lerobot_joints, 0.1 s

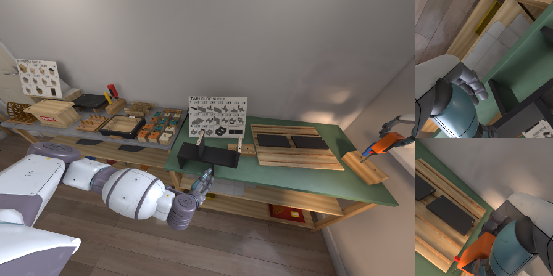R joints 62 68 -37 61 89 -64 -32, 716 -747 300, 1 0 -100, 97 24 1, 35, tips 21 29 153, 30 85 154, 6 85 155. L joints 68 48 -112 134 -15 -71 -86, 483 68 131, 94 -35 -1, 1 0 100, 51, tips 21 -22 153, 30 -93 155, 6 -93 155. Torso joints 551. Base. Camera 132 13 754, 70 12 -71, 17 -99 0
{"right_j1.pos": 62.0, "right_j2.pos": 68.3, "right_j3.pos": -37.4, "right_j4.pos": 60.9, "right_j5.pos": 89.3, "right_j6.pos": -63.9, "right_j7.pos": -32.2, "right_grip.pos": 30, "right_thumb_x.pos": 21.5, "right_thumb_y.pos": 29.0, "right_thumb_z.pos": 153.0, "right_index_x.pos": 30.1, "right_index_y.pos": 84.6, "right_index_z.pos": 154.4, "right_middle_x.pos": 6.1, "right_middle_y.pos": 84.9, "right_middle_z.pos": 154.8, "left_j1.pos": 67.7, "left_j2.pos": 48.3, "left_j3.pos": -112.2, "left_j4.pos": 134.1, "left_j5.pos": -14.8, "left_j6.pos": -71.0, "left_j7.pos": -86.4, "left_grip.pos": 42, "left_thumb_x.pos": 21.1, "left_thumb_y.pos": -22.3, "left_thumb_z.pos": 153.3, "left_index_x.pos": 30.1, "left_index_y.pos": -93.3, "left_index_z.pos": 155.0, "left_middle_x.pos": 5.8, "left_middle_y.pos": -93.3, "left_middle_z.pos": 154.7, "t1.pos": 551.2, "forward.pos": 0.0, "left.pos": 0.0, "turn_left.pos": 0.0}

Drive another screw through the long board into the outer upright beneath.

{"right_j1.pos": 62.0, "right_j2.pos": 68.4, "right_j3.pos": -37.5, "right_j4.pos": 61.2, "right_j5.pos": 89.2, "right_j6.pos": -64.0, "right_j7.pos": -32.1, "right_grip.pos": 17, "right_thumb_x.pos": 25.5, "right_thumb_y.pos": 69.9, "right_thumb_z.pos": 138.8, "right_index_x.pos": 29.4, "right_index_y.pos": 59.4, "right_index_z.pos": 145.9, "right_middle_x.pos": 6.6, "right_middle_y.pos": 68.9, "right_middle_z.pos": 149.3, "left_j1.pos": 67.7, "left_j2.pos": 48.3, "left_j3.pos": -112.2, "left_j4.pos": 134.1, "left_j5.pos": -14.9, "left_j6.pos": -71.0, "left_j7.pos": -86.4, "left_grip.pos": 42, "left_thumb_x.pos": 21.4, "left_thumb_y.pos": -23.0, "left_thumb_z.pos": 153.4, "left_index_x.pos": 30.2, "left_index_y.pos": -93.5, "left_index_z.pos": 155.0, "left_middle_x.pos": 5.8, "left_middle_y.pos": -93.4, "left_middle_z.pos": 154.7, "t1.pos": 551.3, "forward.pos": 0.0, "left.pos": 33.0, "turn_left.pos": 0.1}
